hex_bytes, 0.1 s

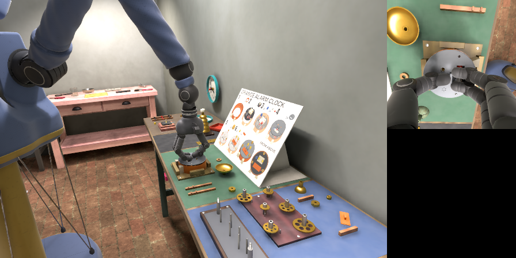R -33 431 920, -2 100 -1, -96 -2 -29, 0, tips 0 -13 158, 15 9 160, -15 9 160. Base. Camera 1281, -2 32 95, 100 6 0

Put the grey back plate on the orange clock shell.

7FE7FB816800800800FFF800800800800800800800800800800800800
